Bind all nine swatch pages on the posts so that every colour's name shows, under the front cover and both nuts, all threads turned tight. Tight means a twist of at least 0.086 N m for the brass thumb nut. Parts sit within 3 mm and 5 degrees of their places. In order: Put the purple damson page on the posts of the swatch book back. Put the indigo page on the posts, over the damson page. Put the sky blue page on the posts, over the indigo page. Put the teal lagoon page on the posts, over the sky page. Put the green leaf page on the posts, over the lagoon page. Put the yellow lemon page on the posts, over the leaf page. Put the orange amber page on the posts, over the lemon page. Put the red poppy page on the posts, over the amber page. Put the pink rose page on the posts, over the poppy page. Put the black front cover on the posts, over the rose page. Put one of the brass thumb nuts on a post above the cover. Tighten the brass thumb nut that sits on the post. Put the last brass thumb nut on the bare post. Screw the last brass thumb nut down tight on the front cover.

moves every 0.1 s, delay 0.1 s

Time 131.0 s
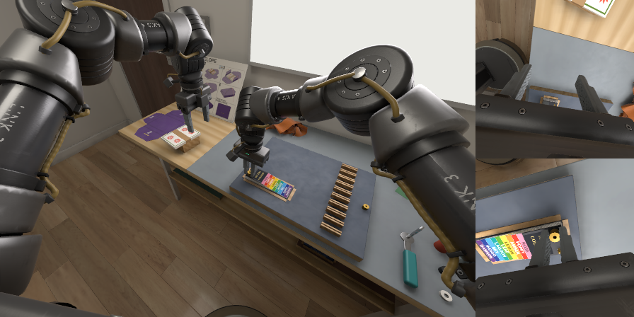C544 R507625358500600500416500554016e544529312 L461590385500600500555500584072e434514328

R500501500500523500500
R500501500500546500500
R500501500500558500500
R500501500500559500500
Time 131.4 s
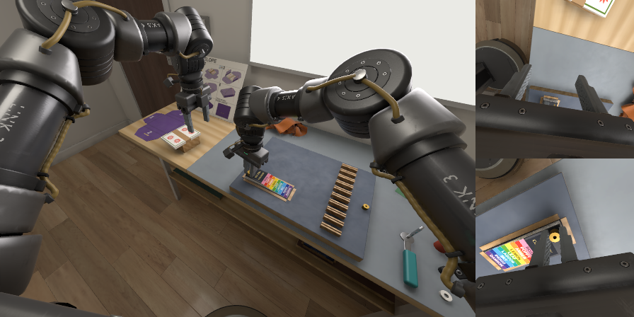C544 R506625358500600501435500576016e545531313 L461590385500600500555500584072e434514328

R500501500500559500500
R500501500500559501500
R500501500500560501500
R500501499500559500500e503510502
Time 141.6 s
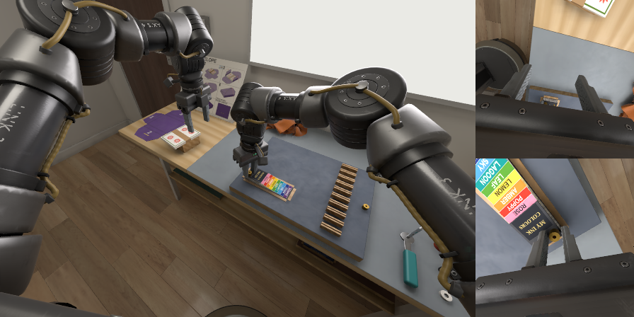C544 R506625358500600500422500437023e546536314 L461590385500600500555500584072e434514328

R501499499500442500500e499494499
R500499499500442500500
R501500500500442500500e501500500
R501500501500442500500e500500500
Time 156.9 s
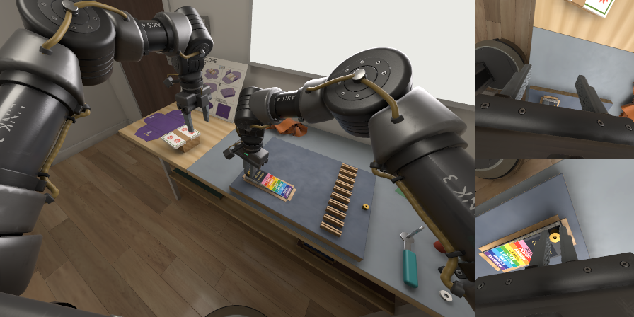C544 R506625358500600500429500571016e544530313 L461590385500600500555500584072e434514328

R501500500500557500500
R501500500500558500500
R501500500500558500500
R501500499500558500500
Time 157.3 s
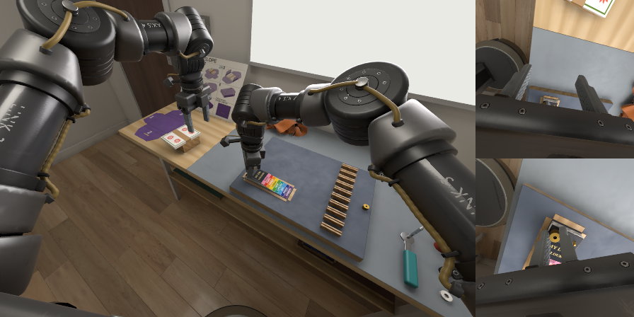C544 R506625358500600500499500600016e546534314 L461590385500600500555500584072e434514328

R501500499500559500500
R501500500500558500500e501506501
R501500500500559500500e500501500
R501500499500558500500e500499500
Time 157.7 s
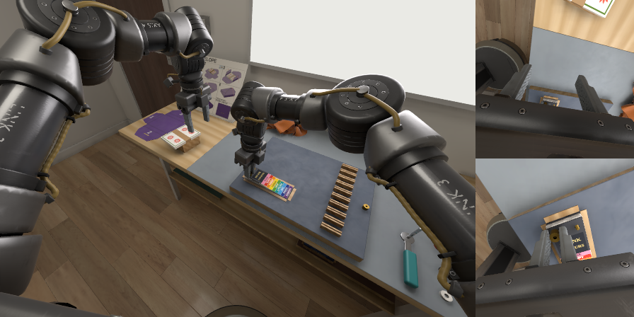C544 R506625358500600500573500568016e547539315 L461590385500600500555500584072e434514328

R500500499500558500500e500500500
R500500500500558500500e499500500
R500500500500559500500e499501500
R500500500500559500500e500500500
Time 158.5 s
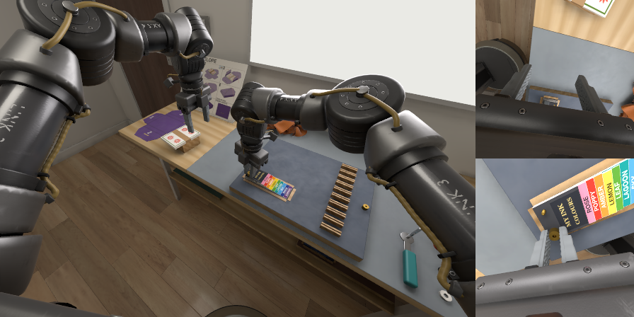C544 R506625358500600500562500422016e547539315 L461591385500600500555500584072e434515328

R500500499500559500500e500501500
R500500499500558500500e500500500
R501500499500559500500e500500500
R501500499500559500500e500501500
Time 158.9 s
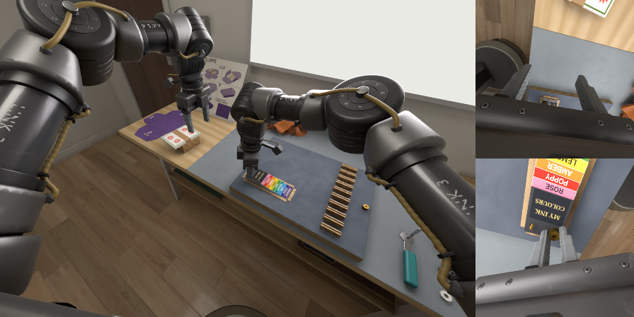C544 R506625358500600501484501401016e547539315 L461591385500600500555500584072e434515328

R500500499500559500500e500500500
R499500500500559501500e499499500
R500500500500559501500e500499500
R500499500500559500500e500502500
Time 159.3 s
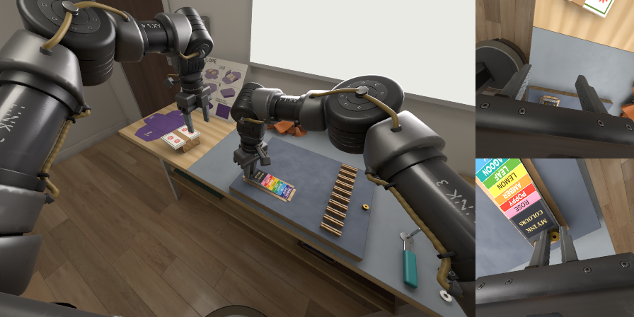C544 R506626358500600500416500445016e547539315 L461591385500600500555500584072e434514328

R500499500500559500500
R499500500500556500500
R500500499500536501500e502504501
R500500499500515500500
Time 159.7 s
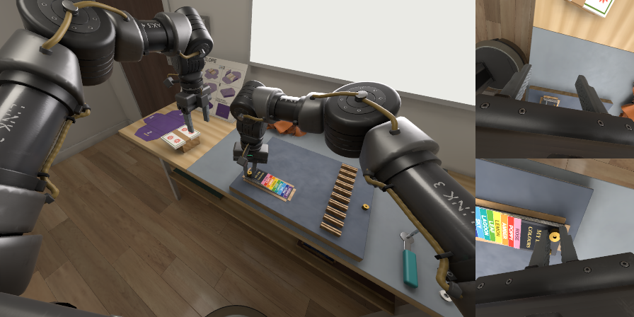C544 R506625358500600500402500520016e547542315 L461590385500600500555500584072e434515328

hold
R500500500500500500500
hold
R500500500500500500510
hold
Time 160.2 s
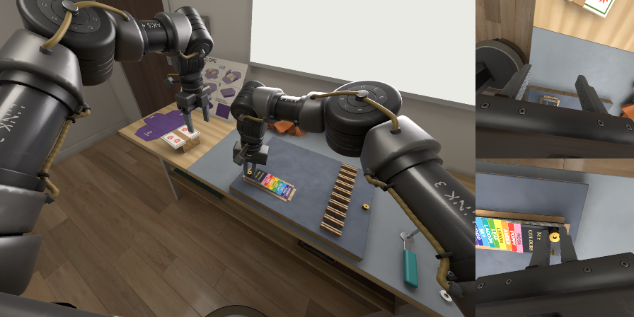C544 R507625358500600500403500526015e547541315 L461590385500600500555500584072e434515328

hold
hold
R500495500500494500500
R500488500500484500500
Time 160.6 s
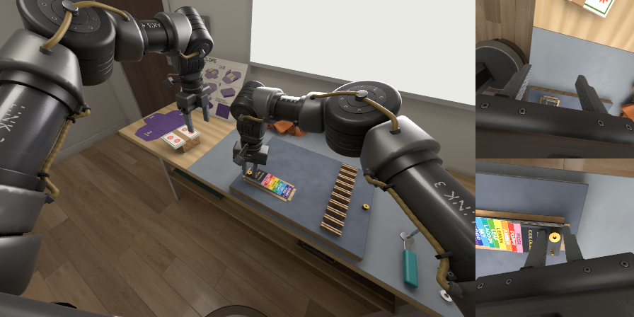C544 R506625358500600500403500525025e547541315 L461590385500600500555500584072e434514328

R507480497500473500500
R521473493500465500500e527466496
R538477487500462500500e545463495
R553487482500461500500e558470494
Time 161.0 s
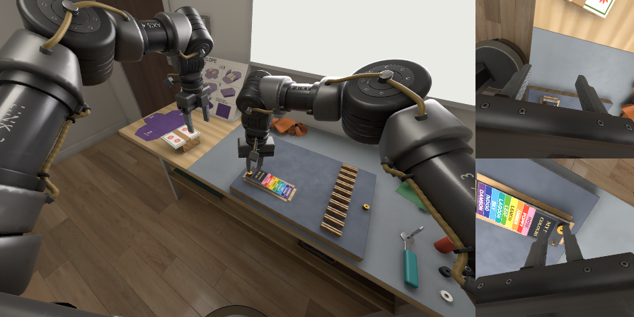C544 R512617357501600501401501486025e552533314 L461590385500600500555500584072e434514328

R560497479499461500500e563481492
R561500479499461500500e561484488
R561500479499461500503e558484484
R560499479500461500500e554485481
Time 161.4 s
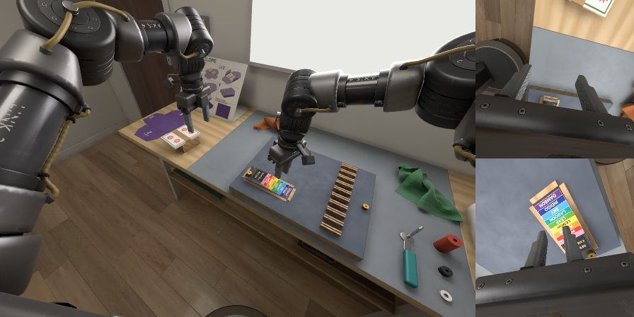C544 R536615348500600501424500435025e576523311 L461590385500600500555500584072e434515328

R560499479500462500500e551487478
R561500478500461500500e549489475
R561500479499461500500e548493474
R561500479500461499500e551502472
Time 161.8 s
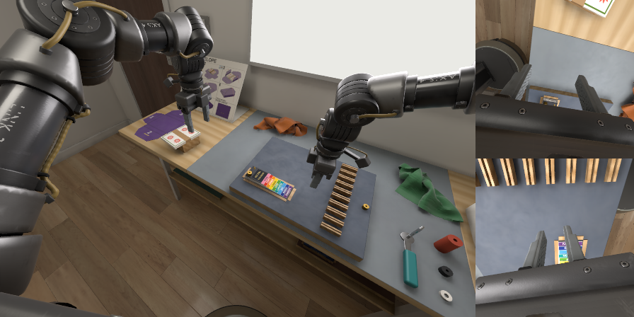C544 R561615340500600501469501405028e598518302 L461590385500600500555500584072e434514328

R561499479500461499500e551507470
R560500479500461500500e550512467
R558503481500461500500e543511467
R553509481500460499500e535511470
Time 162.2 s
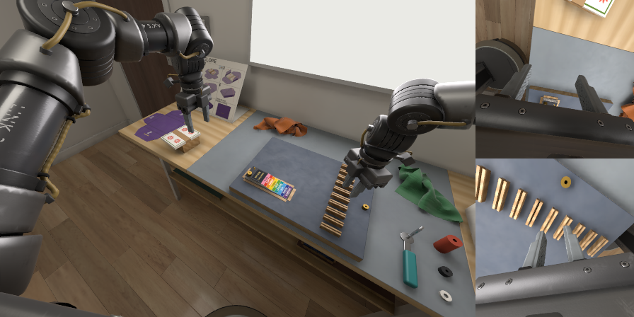C544 R586615332499600501524501403028e619520290 L461590385500600500555500584072e434515328

R539514487500463499500e524513480
R521517493499467499500e515518492
R507515498500477499500e507518500
R500507500500489500500
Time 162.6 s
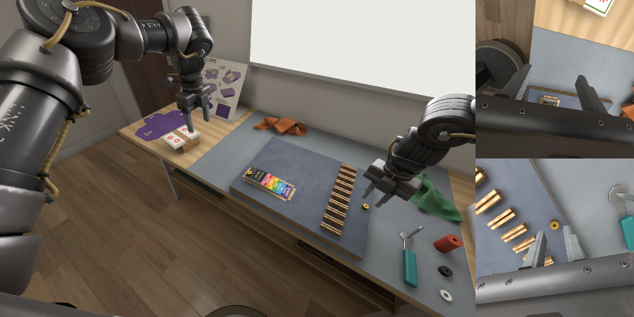C544 R599621327500600500567500426028e631526281 L461590385500600500555499584072e434514328

R499501500500497500500
hold
hold
R500508500
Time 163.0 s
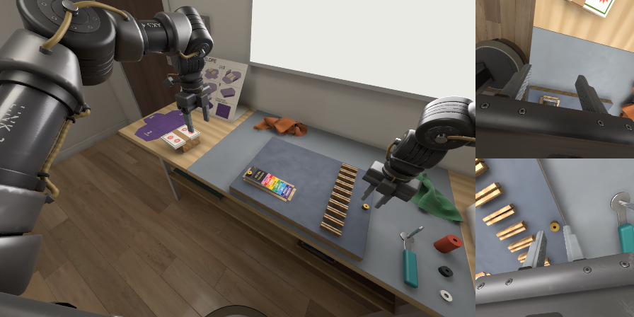C544 R599622327500600500571500430028e632528281 L461590385500600500555500584072e434514328

R500516500
R500521500
R500518501
R500511500
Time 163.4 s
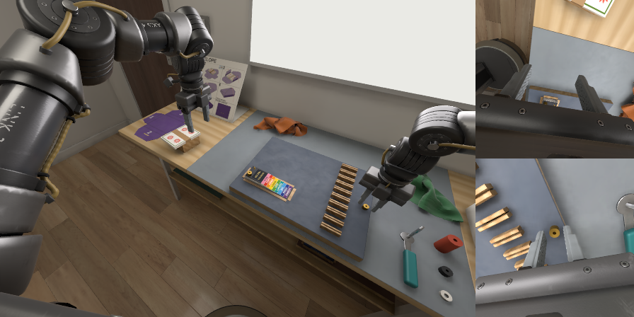C544 R599628327500600500571500429028e632531282 L461590385500600500555500584072e434514328

R500504500500500500479
hold
hold
hold
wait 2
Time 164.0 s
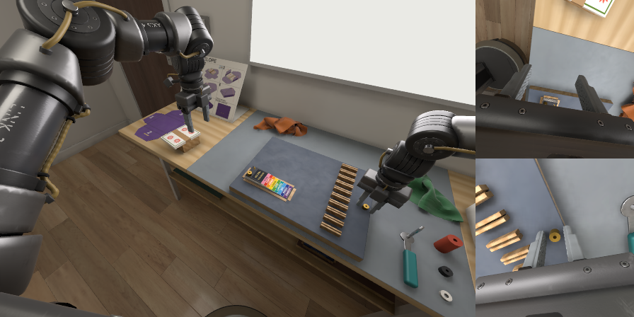C544 R599630327500600500571500429028e632533283 L461590385500600500555500584072e434514328

hold
hold
R500499499500498500500
R500492499500490500500
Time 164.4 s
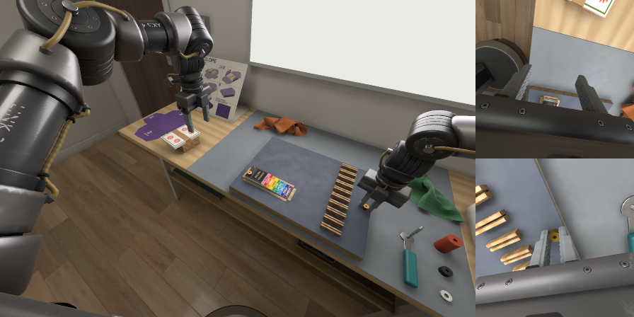C544 R599630327500600500571500430015e632533283 L461590385500600500555500584072e434514328

R498483500500482500500
R491470504500474500500
R482463508500469500500
R465472516500466499500e474476518
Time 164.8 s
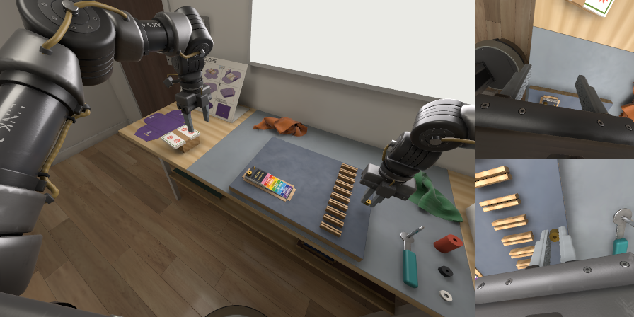C544 R597621328500600500588500453015e631529282 L461590385500600500555500584072e433514328

R451489521500467499500e462485531
R442499526500467500500e454492537
R440501527500467501500
R442500526500467500500
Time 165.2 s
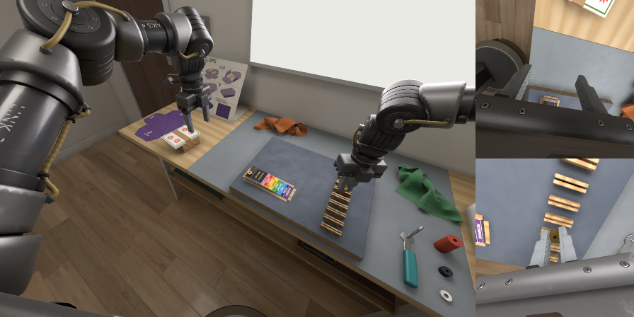C544 R577617337501600500600499498015e617522293 L461590385500600500555500584072e434515328

R441499526500466500500
R441499526500466500500
R441500526500467500500
R441500527501467501500e439499518
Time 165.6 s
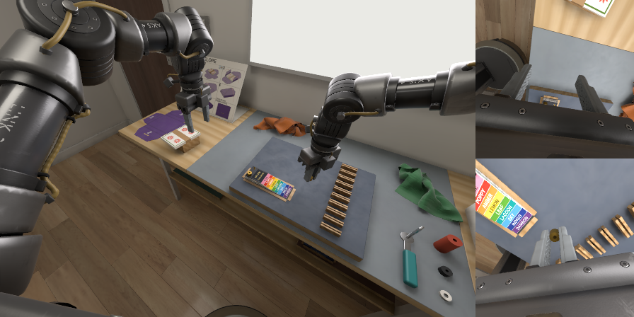C544 R553617347501600500589500545015e594521305 L461590385500600500555500584072e434515328

R441500527501467501500
R442499526501466500500
R443500525500466500500
R446501524500467500500e436517505
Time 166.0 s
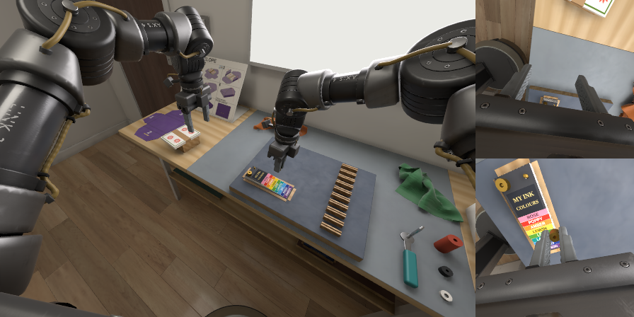C544 R529616358500600500558500581015e568522312 L461590385500600500555500584072e434514328

R451504522501467500500e442525503
R469510515501470500500e462525502
R486514507500476500500e482517501
R498510502500486501500e496510502
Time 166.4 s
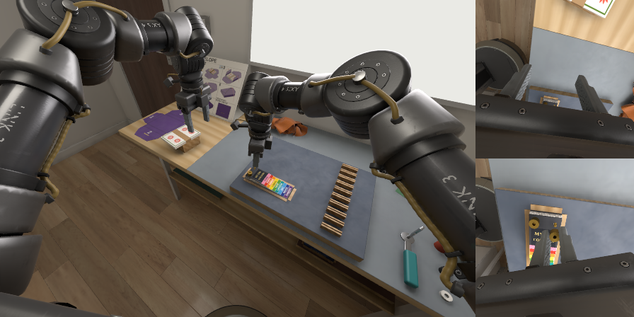C544 R512619366501600500518500598015e545530313 L461590385500600500555499584072e434515328

hold
hold
hold
hold
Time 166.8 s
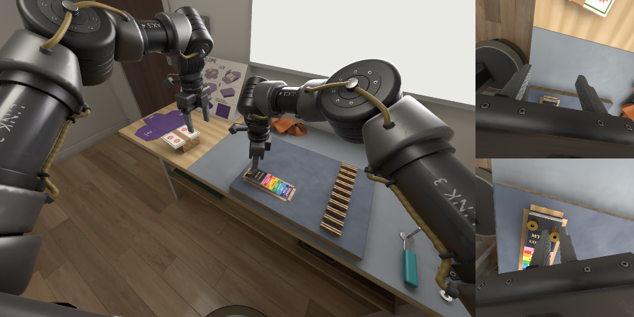C544 R512621366500600500510500600015e544533313 L461590385500600500555500584072e434515328

R499502500500489500500
R499504500500476500500e499502500
R499505500501463500500e500504501
R499505500500455500500e500501500
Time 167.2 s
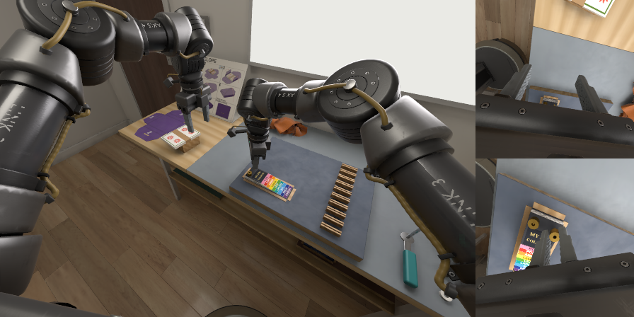C544 R511622366500600500488500599015e543533313 L461590385500600500555500584072e434515328

R500504500500450500500
R500503500500452500500
R500504500500464500500
R500504500500480500500
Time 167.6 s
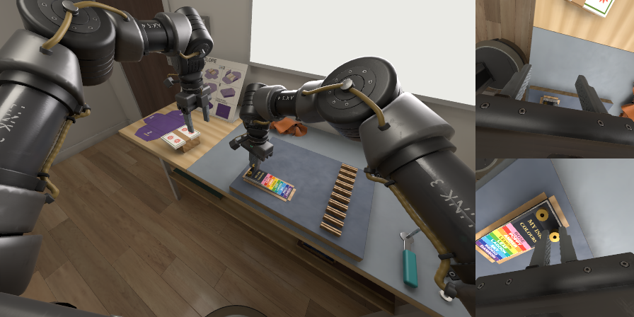C544 R511624366500600500429500570015e543532313 L461590385500600500555500584072e434515328

R500502500500492500500
hold
hold
R500501500500523500500
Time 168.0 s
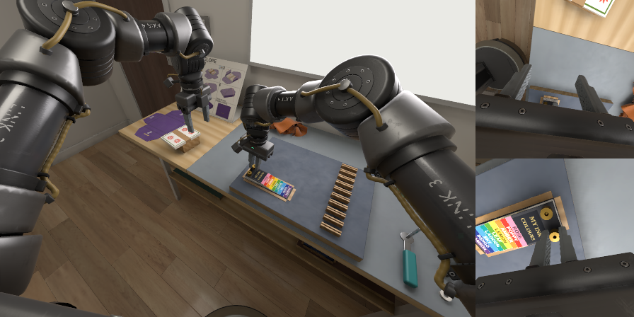C544 R511625366500600500422500562015e542531313 L461590385500600500555500584072e434515328

R500501500500546500500
R500501500500557500500
R500501500500559500500
R500501500500559500500
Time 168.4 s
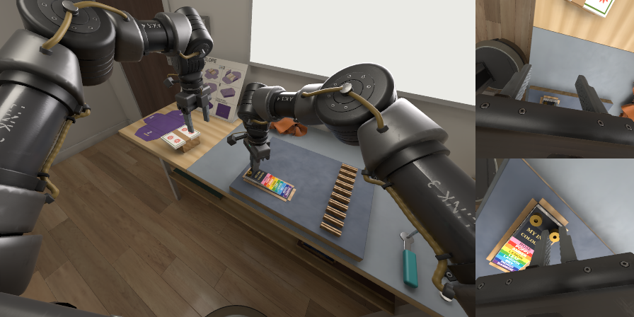C544 R511625366500600500470500595015e543534313 L461590385500600500555500584072e434515328

R500501500500560500500
R500501499500559500500
R500501499500559500500
R500501499500560500500e501506501
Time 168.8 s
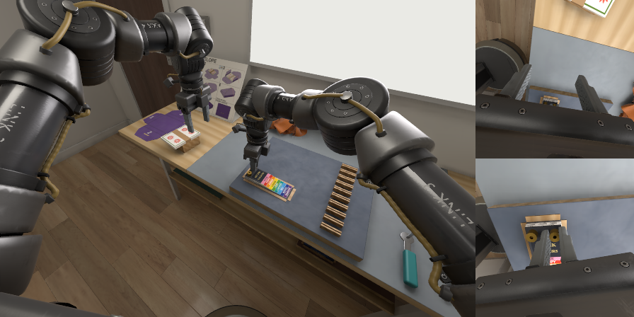C544 R511625366500600500551500586015e543540314 L461590385500600500555500584072e434515328

R500501500500559500500e501499500
R500501500500558500500
R500501499500559500500e500500500
R500501499500559500500e501498500
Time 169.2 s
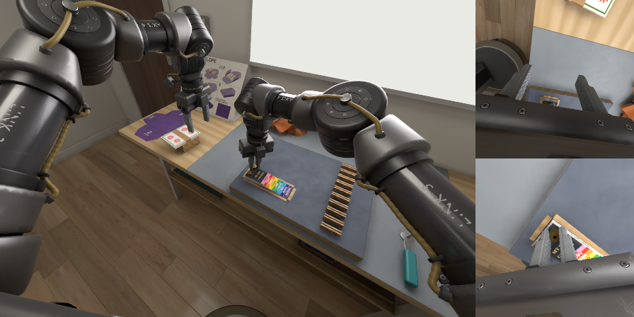C544 R511624366500600500598500521015e543541315 L461590385500600500555499584072e434514328

R500501499500559500500
R500501500500559500500e502502501
R500501500500559500500e500499500
R500501500500558500500e500499500
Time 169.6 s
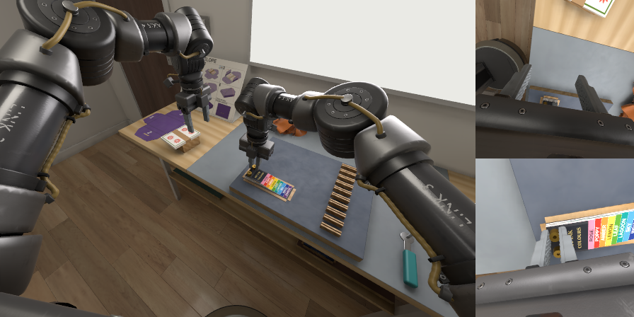C544 R511625366500600500581500441015e543542315 L461590385500600500555500584072e434515328

R499501500500558500500e500500500
R499501500500558500500e500500500
R499501500500558500500e500500500
R499501500500559500500e502502501
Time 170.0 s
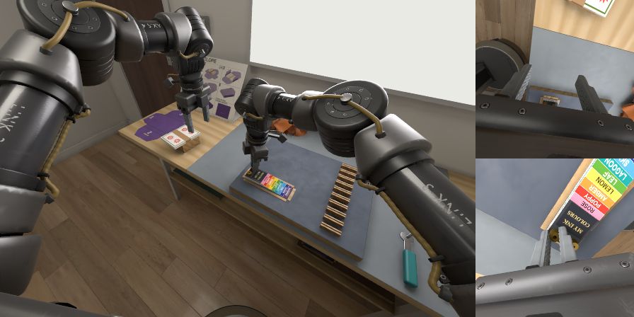C544 R511625366500600500512500401015e543541315 L461590385500600500555500584072e434515328

R500501500501559500500e500501500
R500501500500559500500e500500500
R500501501500559500500e500500500
R500501501500559500500e502502501
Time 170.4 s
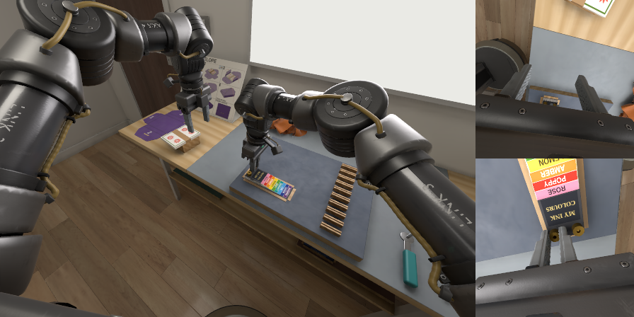C544 R511625366500600500435500424015e543541315 L461590385500600500555500584072e434515328

R500501501501559500500e503502501
R500501501501558500500e502503501
R500501501500554501500
R500501501500535501500
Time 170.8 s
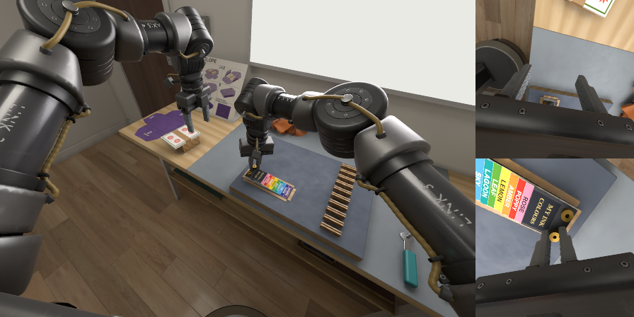C544 R511625366501600500400501496015e543542315 L461590385500600500555500584072e434515328

R500501500500515500500
hold
hold
R500500500500499500510
R500499500500494500508e502495500
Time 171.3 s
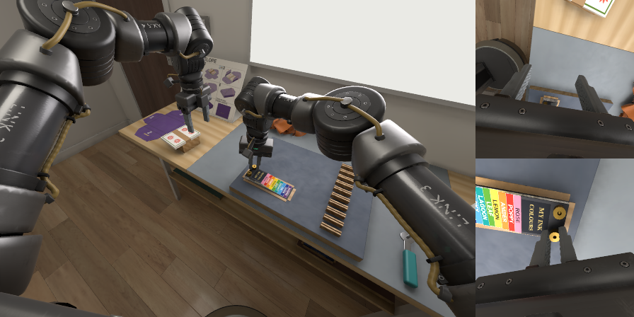C544 R511625366500600500402500518015e543544315 L461590385500600500555500584072e434515328

R500499500500476500500
R500499500500457500500
R500500500500447500500
R500499500500444500500e501486498
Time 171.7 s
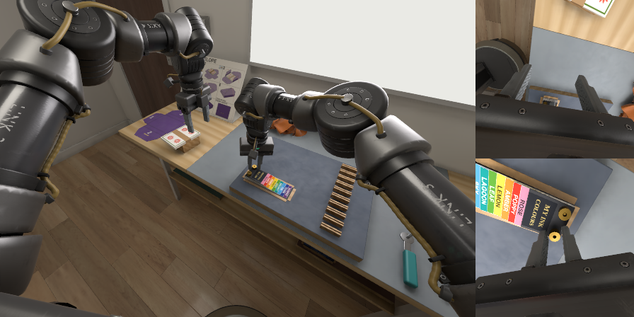C544 R511625366500600500401500487023e543541315 L461590385500600500555500584072e434515328

R500500500500444500500
R500500500500444500500
R500500500500444500500e500499500
R500499500500445500500
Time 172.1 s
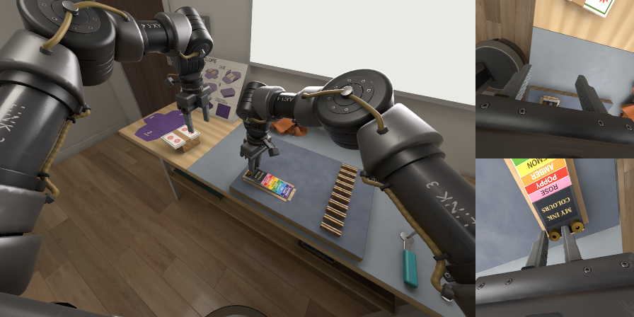C544 R511625366500600500439500420023e543536314 L461590385500600500555500584072e434515328

R500500499500445500500e500500500
R501500500500445499500e501501500
R500500500500444500500e499501500
R500499500500445500500e500500500
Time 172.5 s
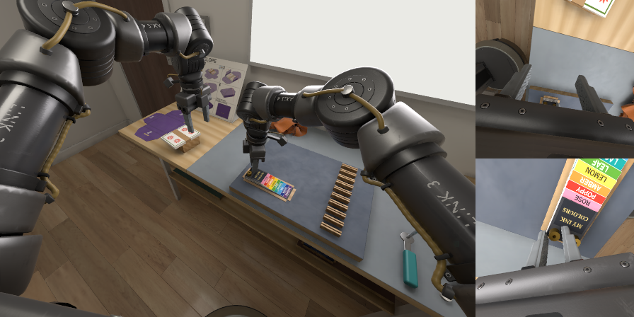C544 R511625366500600500514500401023e543536314 L461590385500600500555500584072e434515328

R500499500500444500500e501500500
R500500500500444500500e501500500
R500500500500445500500e500501500
R500500499500445500500e500500500
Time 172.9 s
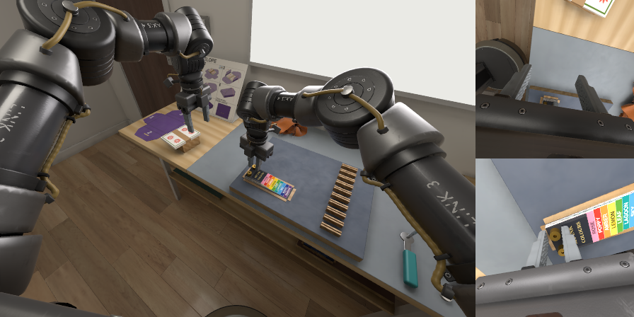C544 R511625366500600500580500440023e543536314 L461590385500600500555500584072e434515328

R500500500500444500500e500499500
R501500500500444500500e500500500
R500500500500445500500e500500500
R500500500500445500500e501500500
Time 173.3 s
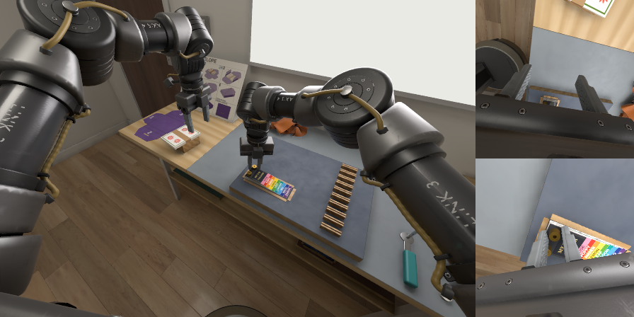C544 R511625366500600500599500514023e543536314 L461590385500600500555500584072e434515328

R500499500501444500500e500498500
R500500499500444500500e501500500
R500500500500444500500e500500500
R500500500500444500500e499500500
